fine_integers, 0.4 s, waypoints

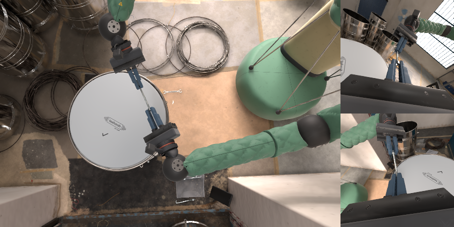R 734 -461 747, 33 78 -53, 92 -39 0, 2. L 776 -361 753, -38 -91 -16, -88 30 37, 9. Camera 827 -228 1534, -12 -10 -99, -68 74 1
73385,-46074,74660,-19640,-13081,-10891,224,77564,-36073,75330,12388,-12616,5810,934

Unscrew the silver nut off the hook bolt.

73409,-46031,74687,-19630,-13068,-10910,0,77576,-36074,75306,16018,-6682,6,641
